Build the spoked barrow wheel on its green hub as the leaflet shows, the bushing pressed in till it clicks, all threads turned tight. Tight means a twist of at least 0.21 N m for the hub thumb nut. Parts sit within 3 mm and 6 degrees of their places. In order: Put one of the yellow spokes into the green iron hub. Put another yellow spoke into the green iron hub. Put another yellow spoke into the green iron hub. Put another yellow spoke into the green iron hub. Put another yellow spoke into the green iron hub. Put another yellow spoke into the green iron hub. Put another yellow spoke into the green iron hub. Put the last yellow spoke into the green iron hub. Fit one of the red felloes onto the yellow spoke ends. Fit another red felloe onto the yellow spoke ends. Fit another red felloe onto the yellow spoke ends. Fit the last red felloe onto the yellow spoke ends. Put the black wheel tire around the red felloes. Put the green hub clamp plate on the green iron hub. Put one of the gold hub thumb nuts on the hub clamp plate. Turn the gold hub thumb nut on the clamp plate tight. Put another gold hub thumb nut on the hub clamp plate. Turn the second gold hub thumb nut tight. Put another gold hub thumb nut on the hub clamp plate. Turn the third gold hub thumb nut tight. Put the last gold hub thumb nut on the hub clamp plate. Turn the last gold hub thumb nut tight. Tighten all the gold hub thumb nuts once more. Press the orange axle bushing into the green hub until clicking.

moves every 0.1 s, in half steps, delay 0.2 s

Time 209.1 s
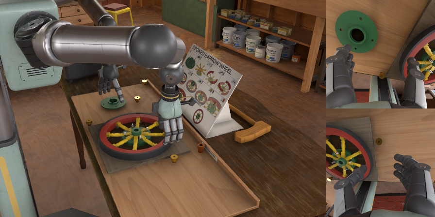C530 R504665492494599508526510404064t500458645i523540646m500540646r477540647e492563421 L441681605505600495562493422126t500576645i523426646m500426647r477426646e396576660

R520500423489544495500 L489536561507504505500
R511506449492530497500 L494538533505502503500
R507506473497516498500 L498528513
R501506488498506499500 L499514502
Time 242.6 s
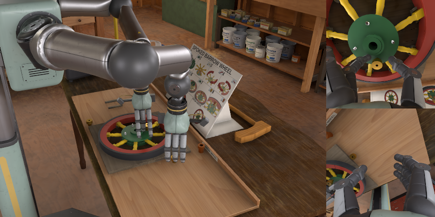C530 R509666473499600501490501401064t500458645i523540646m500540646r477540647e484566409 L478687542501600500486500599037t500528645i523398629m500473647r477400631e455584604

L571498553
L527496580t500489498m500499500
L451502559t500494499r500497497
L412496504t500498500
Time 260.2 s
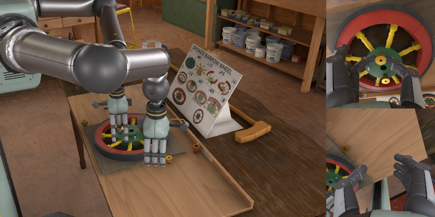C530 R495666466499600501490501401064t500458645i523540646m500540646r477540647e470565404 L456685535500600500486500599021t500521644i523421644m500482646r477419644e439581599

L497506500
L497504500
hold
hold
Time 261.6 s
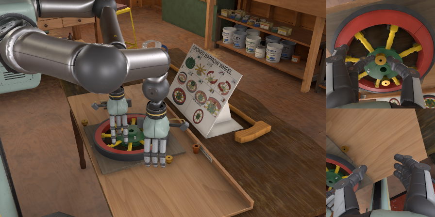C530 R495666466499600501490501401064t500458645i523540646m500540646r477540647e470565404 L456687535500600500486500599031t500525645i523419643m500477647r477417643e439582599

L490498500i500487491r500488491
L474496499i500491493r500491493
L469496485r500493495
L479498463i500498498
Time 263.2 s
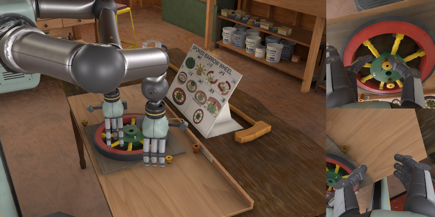C530 R494666466499600502490501401064t500458645i523540646m500540646r477540647e470565404 L455687530499600502486498599044t500536646i523400632m500475646r477399631e441582593

L478502575t500492499
L422498533t500497500
L420496475t500499500
L443500428m500511498e522512437
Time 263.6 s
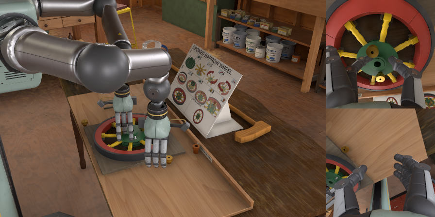C530 R495666467498600501490501401064t500458645i523540646m500540646r477540647e470565404 L458686541502600499485501599046t500528645i523400632m500464649r477399631e437581604

L516498426m500509498e526500425
L574500469m500502499
L576500527
L551498570
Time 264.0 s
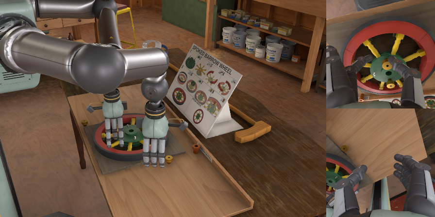C530 R494666466499600502490501401064t500458645i523540646m500540646r477540647e470565404 L455687530499600502486498599044t500536646i523400632m500475646r477399631e441582593

L478502575t500492498
L422498533t500497499i500496496
L420496475
L442500427i500497497m500511498e522510437
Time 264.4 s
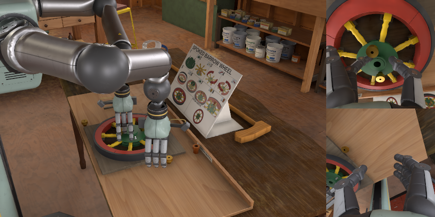C530 R495666467498600501490501401064t500458645i523540646m500540646r477540647e470565403 L458687541502600499485501599046t500528645i523400632m500464648r477399631e438581604

L517496428m500509499
L574500469m500503500
L575502526i500497498
L549498569t500491499m500499500
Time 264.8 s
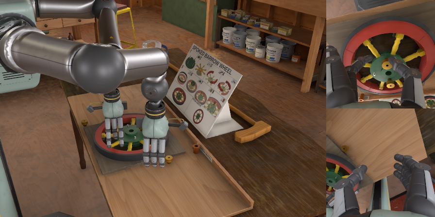C530 R494666466499600502490501401064t500458645i523540646m500540646r477540647e470565404 L455687530499600502486498599044t500536646i523400632m500475646r477399631e441582593

L478500573t500493499i500497497
L421498532t500497500
L419498477t500499500e502504494
L443502428m500511498
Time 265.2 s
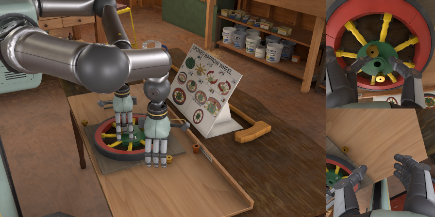C530 R495666467498600501490501401064t500458645i523540646m500540646r477540647e470565403 L458687541502600499485501599047t500528645i523398629m500464648r477399631e438581604

L519496428m500509499
L572500468m500503500
L575500526
L551498570t500491499m500499500
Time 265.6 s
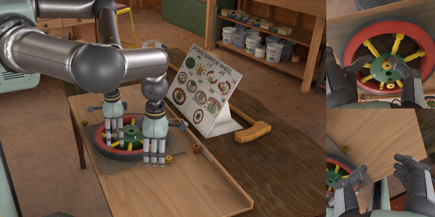C530 R494666466499600502490501401064t500458645i523540646m500540646r477540647e470565404 L455687530499600502486498599044t500536646i523397629m500475646r477399631e441583593

L480500574t500492499
L421498532t500497499e483496544
L420496475t500499500
L445500429m500511498
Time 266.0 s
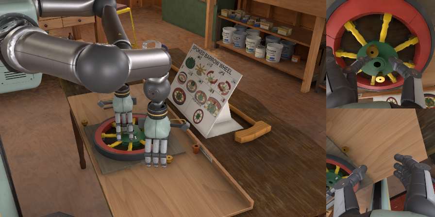C530 R495666467498600501490501401064t500458645i523540646m500540646r477540647e470565404 L458687541502600499485501599047t500528645i523397629m500463648r477399631e438581604

L518498427m500509499
L572500468m500503500
L575500526
L551498570t500491499
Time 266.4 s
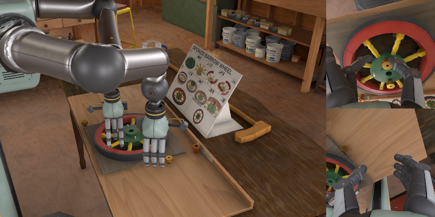C530 R494666466499600502490501401064t500458645i523540646m500540646r477540647e470565404 L455687530499600502486498599044t500536646i523397629m500474646r477399631e441583593

L478502575t500492499e476488571
L422498530t500497499e483498544
L420496475e501508496
L443500428m500511498e520518441
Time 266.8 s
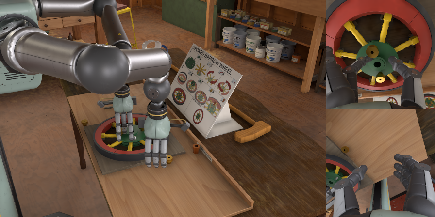C530 R495666467498600501490501401064t500458645i523540646m500540646r477540647e470566403 L458687541502600499485501599046t500528645i523397629m500464648r477399631e438581604

L517498428m500509498e524508429
L572500468m500503499e514496456
L565500512m500501500
L522498531m500499500
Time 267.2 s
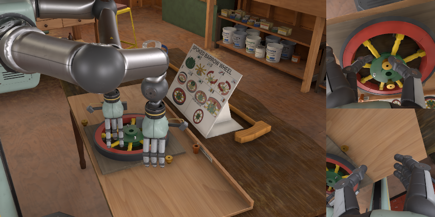C530 R494666466499600502490501401064t500458645i523540646m500540646r477540647e470565404 L455687530498600502486498599043t500535646i523397629m500475646r477399631e441583593

L472500532t500490499
L474496519t500495500
Lt500499500
hold
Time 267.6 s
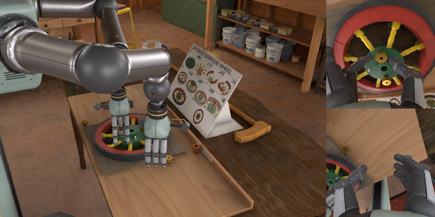C530 R495666466499600501490501401064t500458645i523540646m500540646r477540647e470565403 L457687535500600500486500599035t500527645i523397629m500474646r477399631e440582599

L499500502
hold
hold
L498500503
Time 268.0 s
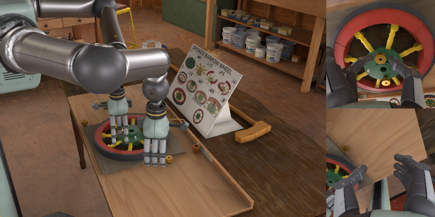C530 R495666466499600501490501401064t500458645i523540646m500540646r477540647e470565404 L457687535500600500486500599036t500528645i523397629m500474646r477399631e440582599

hold
hold
hold
L497498500500460500500
L497498500500420500500
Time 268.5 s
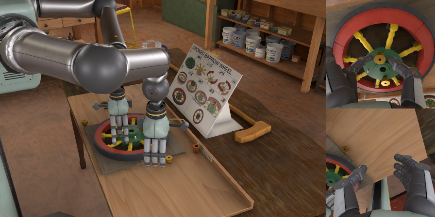C530 R495666466499600501490501401064t500458645i523540646m500540646r477540647e470565404 L457687536500600500486500599036t500528645i523397629m500474646r477399631e439582599

L497500500500406500500e494522508
L497500500500408500500e500500500
L497498500501406498500e501496498
L497498500501410498500
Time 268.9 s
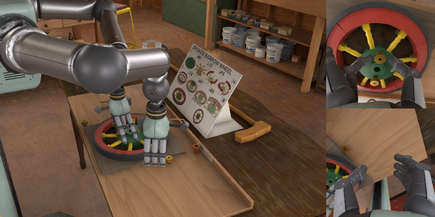C530 R495666466499600501490501401064t500458645i523540646m500540646r477540647e470565404 L456687536500600500436500577036t500528645i523397629m500474646r477399631e439585600

L497498500500428500500
L499500502498450499500
L497498500498476499500
L496498502500492500500
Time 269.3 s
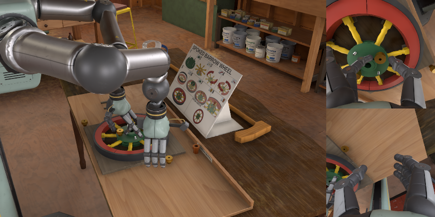C530 R495666466499600501490501401064t500458645i523540646m500540646r477540647e470565404 L457687536500600500404500528036t500528645i523397629m500474646r477399631e438588601

hold
hold
hold
hold
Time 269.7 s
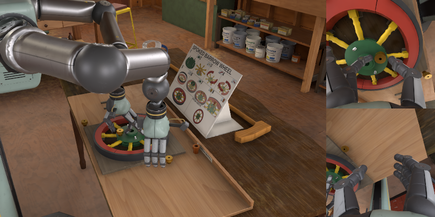C530 R495666466499600501490501401064t500458645i523540646m500540646r477540647e470565404 L456687536500600500402500521036t500528645i523397629m500474646r477399631e438589601

L497498500
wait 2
L497496498t500497500m500502500r500498498
L498496496500502500500t500495500m500504500
L498496499
L497498500500504500500t500495500m500504500r500498498
L497498500498506499500t500495500m500504500
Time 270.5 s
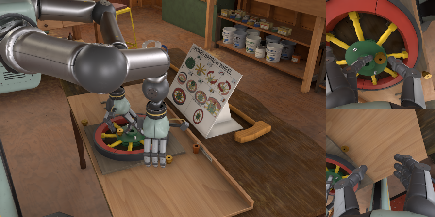C530 R495666466499600501490501401064t500458645i523540646m500540646r477540647e470565404 L456687535500600500402500522031t500525645i523397629m500476646r477399631e438588601

L497498500498510499500t500495500
L496498502500518500500t500495500m500504500
L497498500500530500500t500499500m500501500e505486493
L499498502500548500500t500494498i500503503m500510497r500499499
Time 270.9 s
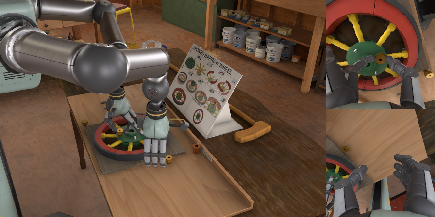C530 R495666466499600501490501401064t500458645i523540646m500540646r477540647e470565404 L456687535500600499404500528024t500521645i523397629m500479646r477400631e438588601

L499500502500564500500t500488495i500506505m500520492r500502502
L499500502500584500500t500483493m500525489r500505504
L497498500500600500500i500506505r500507505e508472486
L497498500500606500500t500483493i500506505m500524490r500507505
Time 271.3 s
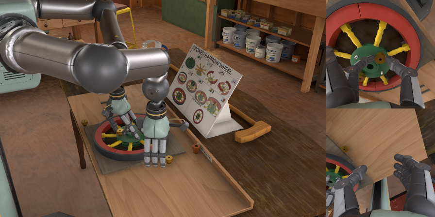C530 R495666466499600501490501401064t500458645i523540646m500540646r477540647e470565404 L456687535500600500423500564021t500520645i523401632m500481646r477401633e439584599

L498498499498610499500i500507505r500507505e506462487
L498496499498608499500i500507505r500507504
L498496499500610500500i500506504r500507504
L498498499500610500500i500507504r500505503
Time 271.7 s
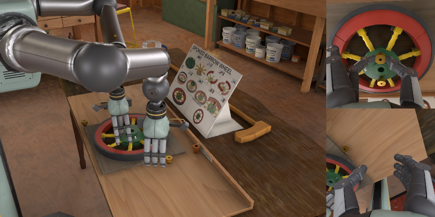C530 R495666466499600501490501401064t500458645i523540646m500540646r477540647e470565404 L456687535500600500492500600020t500519645i523408638m500482646r477409639e441576597

L498498499500608500500r500506503e506466482
L498496499500608500500
L498496499500610500500i500504502
L498496499498610499500i500504502r500504502e503464475
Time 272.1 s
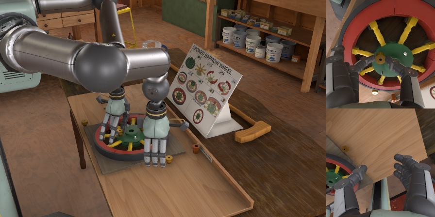C530 R495666466499600501490501401064t500458645i523540646m500540646r477540647e470565404 L456687535500600500567500574020t500519645i523415642m500481646r477417643e442570592

L498496499498610499500
L497496498500608500500i500504502r500503501e502484484
L496496499500608500500e501498496
L496496499500610500500e500500500
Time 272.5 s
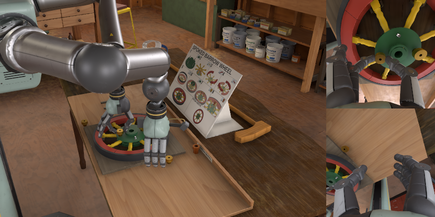C530 R495666466499600501490501401064t500458645i523540646m500540646r477540647e470565404 L456687535500600500600500501020t500519645i523419644m500481646r477421645e442564588

L496496499500610500500e500504500
L496496499500610500500e500498500
L496496499500608500500e501498496
L496496499500608500500e501498496
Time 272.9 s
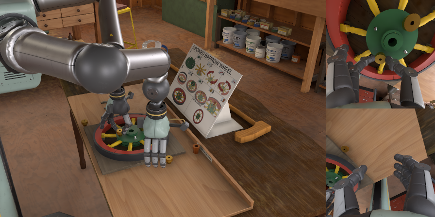C530 R495666466499600501490501401064t500458645i523540646m500540646r477540647e470565403 L457687535500600500569500427020t500519645i523421645m500481646r477423645e442563588

L497496500500610500500e500502500
L496496502500610500500e500500500
L496496502498602499500e499502504
L499500502500468500500e500504503
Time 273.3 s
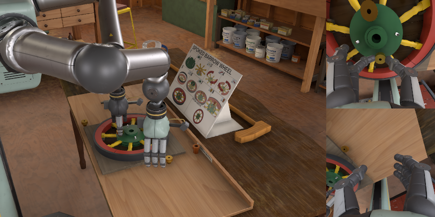C530 R495666466499600501490501401064t500458645i523540646m500540646r477540647e470565404 L456687535500600500494500400021t500519645i523421645m500481646r477422645e442563588

hold
L492498501
hold
hold
